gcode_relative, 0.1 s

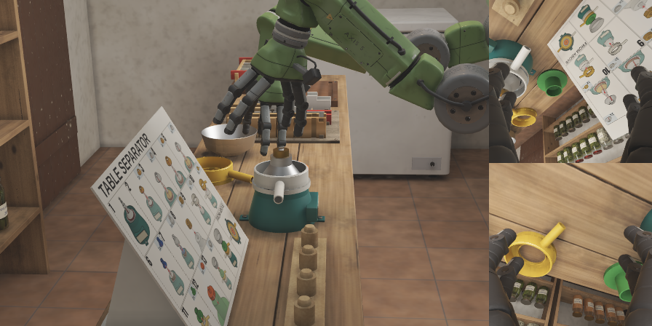R 565 -245 113, 16 -2 -99, -37 93 -8, 117, tips 18 -67 147, 18 66 147, -18 67 147, -18 -66 147. L 541 118 249, 34 -6 -94, 73 65 22, 126, tips 18 74 147, 18 -74 146, -18 -74 146, -18 74 146. Base. Camera 444 1362 594, 10 -94 -32, -100 -9 -3

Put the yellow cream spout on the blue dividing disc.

T1 G91 G1 X8.3 Y-4.9 Z-2.1 A0.5 B-0.4 C-4.1 S117.3
